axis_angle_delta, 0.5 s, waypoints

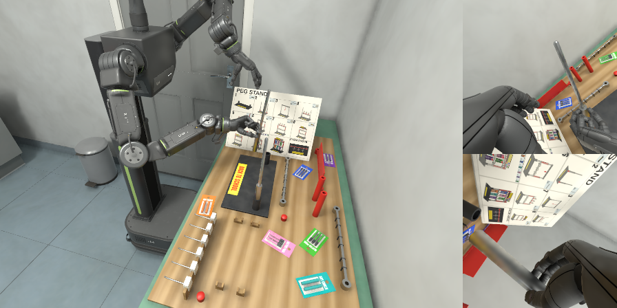R 566 -134 213, 92 -35 -19, 38 91 17, 15, tips 13 26 105, 20 53 105, 5 54 105, -8 36 47, -18 35 43. L 493 -81 386, 0 0 -100, -100 0 0, 81, tips 13 10 103, 18 -89 104, 3 -90 105, -11 -90 102, -24 -88 86. Base. Camera 615 -930 706, -15 78 -60, 98 21 4

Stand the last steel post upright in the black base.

right position: 4.8 7.3 -2.5; rotation: -0.71 -0.42 0.56 17.0; gripper: 0.0; thumb: 0.2 2.0 -0.7; index: -0.2 -1.1 -0.4; middle: 0.0 -0.8 -0.3; ring: 0.0 0.0 0.0; little: 0.0 0.0 0.0
left position: 0.0 0.1 0.0; rotation: -0.97 -0.20 0.12 0.1
